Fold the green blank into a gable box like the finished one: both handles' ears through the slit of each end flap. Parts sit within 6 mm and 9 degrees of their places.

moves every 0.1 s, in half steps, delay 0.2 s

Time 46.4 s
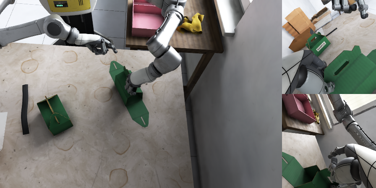C560 R478694402539584462589476539000t527585601i531618631m505544571r489541564e351673401 L516709374496600500597504522000t518452631i525436634m507439635r489440631e557666462

Lt496490496i499508497
Lt496490496m500506497
Lt495490496
Lt495490496
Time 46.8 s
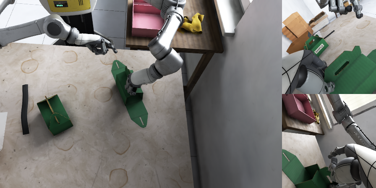C560 R478694402539584462589476539000t527585601i531618631m505544571r489541564e351673401 L516709374495600499598505518000t518452631i525436634m507439635r489441631e556667462

Lt495490496
Lt495491496
Lt495491496
Lt495490496
R500500500 Lt495490496
Lt495491496
Lt494491496
Lt494491497
Lt494490497
Lt494491497
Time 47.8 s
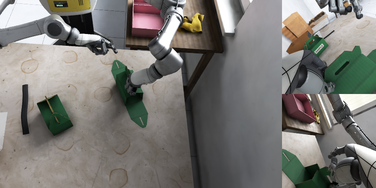C560 R478694401539584462589476539000t527585601i531618631m505544571r489541564e351673401 L516709374495600499598505518000t518452631i525436634m507439635r489441631e556667462

L496504500t494491496m499507497r500501500
L496508500t494490496
L496508500t494490496
L496504500t495493497i499506498m500506497
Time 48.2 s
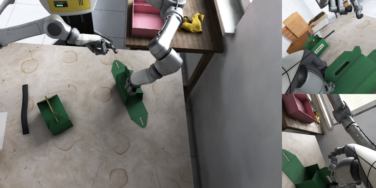C560 R478694402539584462589476539000t527585601i531618631m505544571r489541564e351673401 L516710374495600499598505518000t518452631i525436634m507439635r489441631e556667461

L496502500t498498499i500502499m500502499
Lt500501500i500499500m500499500r500499500
hold
Lt500501500i500499500m500499500r500498500
